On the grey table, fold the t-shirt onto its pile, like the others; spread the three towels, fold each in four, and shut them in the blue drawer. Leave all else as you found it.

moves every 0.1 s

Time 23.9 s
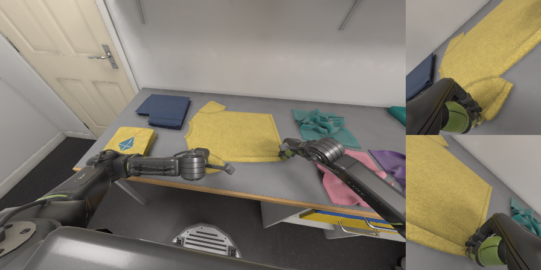C548 R588632333500600500515500599000t514540625i522552626m505552625r487547622l473549610e621589242 L499632319500600500485500401000t514460624i522449626m504452625r488453622l472451610e420599303 E509549

R500494500 L500483503e503491508
R499492500 L500482503
R499491500 L500481504
R499492501 L500481506
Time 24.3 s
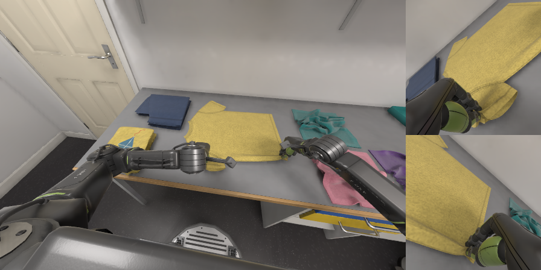C548 R588630333500600500515500599000t514541625i522552626m505552625r487547622l473549610e621588242 L499624321500600500485500401000t514457624i522448626m505457623r488453622l472451610e421596306 E509549

R499492501 L500481508
R500492502 L500482510
R500492503 L501482512
R499492503 L501483514t507459474
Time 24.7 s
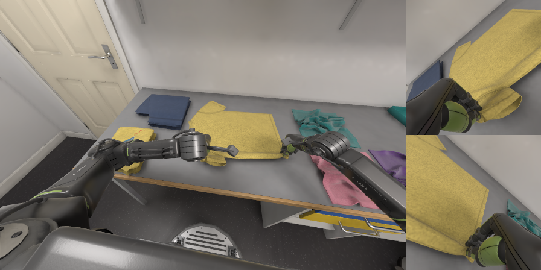C548 R589627334500600500515500599000t514541625i522552626m505552625r487547622l473549610e621587244 L500617326500600500485500401000t514457624i522448626m505457623r488453622l472451610e423592309 E509549

R499492504 L501483516
R500493505 L501485518
R500494505 L502487519
R500495505499500501500 L502489519499500500500e502488507
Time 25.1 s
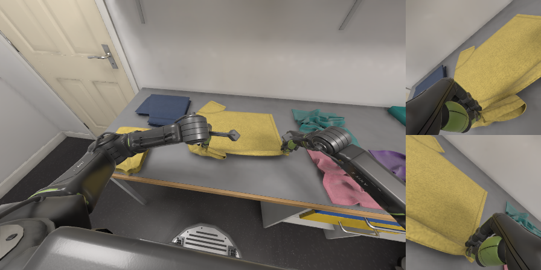C548 R589624337500600499515501599000t514541625i522552626m505552625r487547622l473549610e621587246 L501610334500600500485500401000t514457624i522448626m505457623r488453622l472451610e425588311 E509549

R500495506497500501500 L502490519497500500500
R500496507495500500500 L501491519495500500500
R499496507495500500500 L501493519495500500500
R499497506496500501500 L501494518496500500500
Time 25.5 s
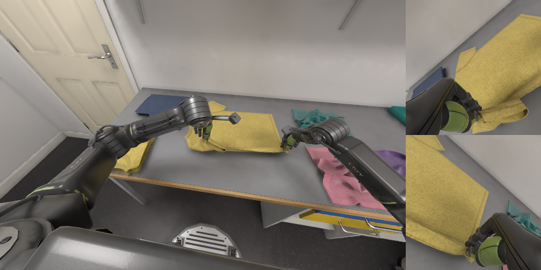C549 R589623339499600493515507599000t514541625i522552626m505552625r487547622l473549610e619587251 L502607343499600494485493401000t514457624i522448626m505457623r488453622l472451610e426584314 E509549

R500497506496500501500 L501495516496500500500
R500497506496500500500 L501496515496500501500
R500497505496500500500 L501497514497500501500
R499498503 L501498510498500500500
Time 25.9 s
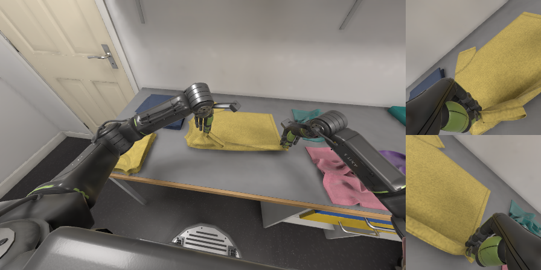C549 R589622342498599487515513598000t514541625i522552626m505552625r487547622l473549610e617587256 L503606349498599487485487402000t514457624i522448626m505457623r488453622l472451610e429581316 E509549

L500498504
R499499499500500500500
R499498499
hold
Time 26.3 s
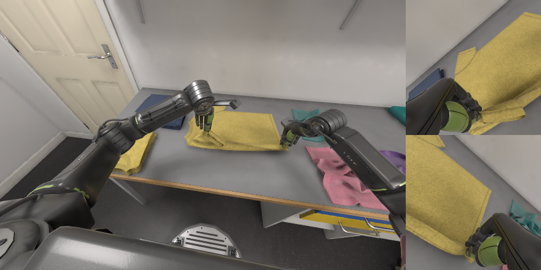C549 R589622342498599486515514598000t514541625i522552626m505552625r487547622l473549610e617587257 L503605351498599487485486402000t514457624i522448626m505457623r488453622l472451610e430581316 E509549

hold
hold
L499500499
hold
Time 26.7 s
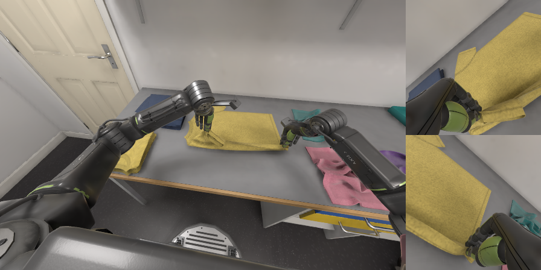C549 R589622342498599486515514598000t514541625i522552626m505552625r487547622l473549610e617587257 L503606351498599487485487402000t514457624i522448626m505457623r488453622l472451610e430581316 E509549

hold
hold
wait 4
R499499501499500500500 L499499504499500500500
R500499503498500500500 L500500509498500500500
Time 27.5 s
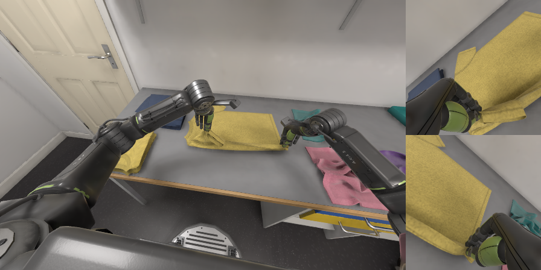C549 R590622343498599485515515598000t514541625i522552626m505552625r487547622l473549610e617587257 L503606352498599486485485402000t514457624i522448626m505457623r488453622l472451610e430581316 E509549

R500499504498500500500 L501500513497500500500
R500499504498500500500 L501501514
R500499504497500500500 L501502515498500500500
R499500504497500501500 L501503515497500500500
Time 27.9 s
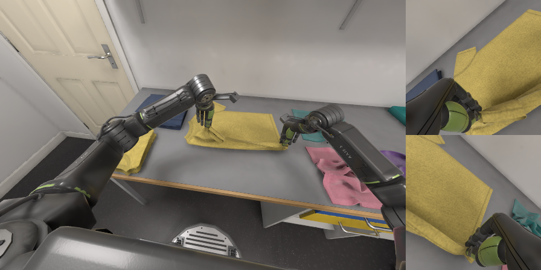C549 R590623345497598481515519597000t514541625i522552626m505552626r487547622l473549610e615587260 L504607358497598481485481403000t514457624i522448626m505457623r488453622l472451610e433579317 E509549

R499500505497500501500 L501503516497500500500
R500500505497500500500 L501504517497500501500
R500500505497500500500 L502504517497500500500
R500500505497500500500 L501506517497500500500
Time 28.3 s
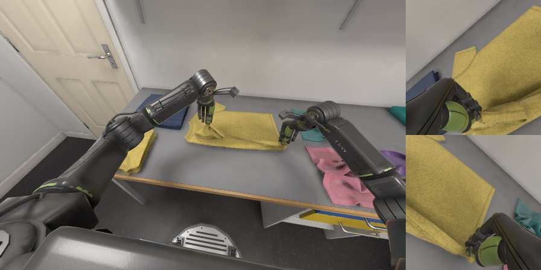C549 R590623347496597476514524596000t514541625i522552626m505552626r487547622l473549610e613586264 L505609366497597476486476404000t514457624i522447626m505457623r488453622l472451610e437577318 E509549

R500501505497500500500 L501507517497500500500
R499501505497500501500 L501508517497500500500
R499501505497500501500 L501510516497500500500
R499502504496500500500 L501512516497500501500
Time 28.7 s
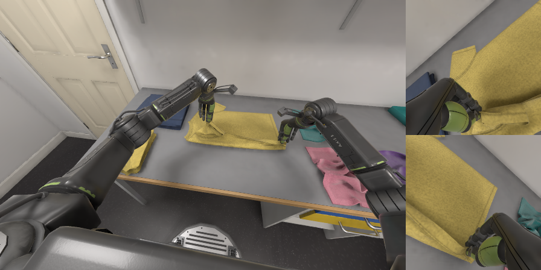C549 R590624349495596471514529595000t514541625i522552626m505552626r487547622l473549610e611586268 L506614374496595471486470406000t514457623i522447626m505457623r488453622l472451610e443576319 E509549

R499502504496500500500 L501513515497500501500
R500502504497500500500 L501513514498500500500
R499503503497500500500 L501513513498500500500
R499502503497500500500 L501512512497500500500
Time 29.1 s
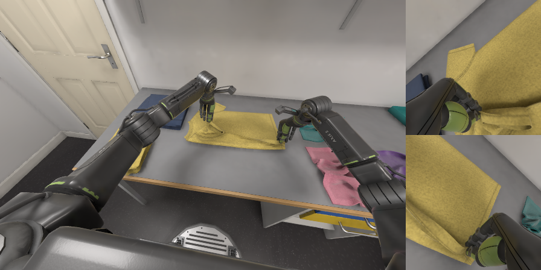C549 R590626351495594466514535593000t514541625i522552626m505552626r487547622l473549610e608585272 L507620380495594466486466407000t514457623i522447626m505457623r488453622l472451610e451574319 E509549

R500502504497500500500 L501512511497500500500
R500503503496500501500 L501512509497500501500
R499503502496500501500 L501512508497500501500
R499503503497500500500 L500511507497500500500
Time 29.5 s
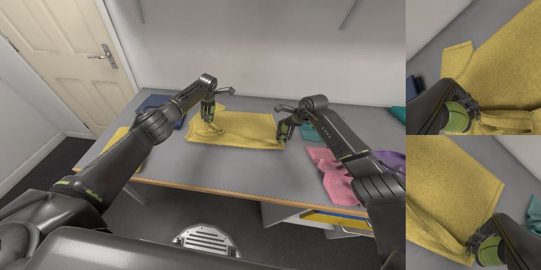C549 R591628353494592460513540591000t514541625i522552626m505552626r487547622l473549610e605584275 L508626384494592461486460409000t514457623i522447626m505457623r488453622l472451610e462570318 E509549

R499503502498500500500 L499508504498500500500
R500502501498500500500 L498505501
Le519488495
R499499500e495502503
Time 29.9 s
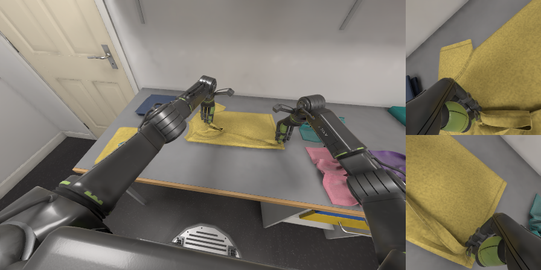C549 R591630353494591458513542590000t514541625i522552626m505552626r487547622l473549610e604584277 L508629386494591459486459410000t514457623i522447626m505457623r488453622l472451610e472565316 E509549

Le505498499
hold
hold
hold
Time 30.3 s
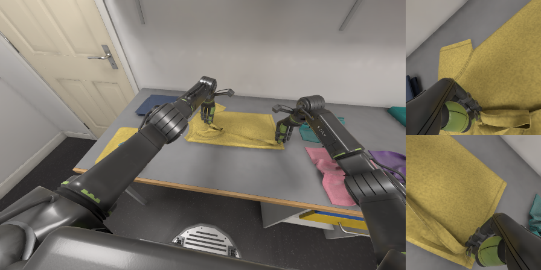C549 R591630354494591458513542590000t514541625i522552626m505552626r487547622l473549610e603585277 L508629386494591459486459410000t514457623i522448626m505457623r488453622l472451610e473564315 E509549

hold
hold
L498499497
hold
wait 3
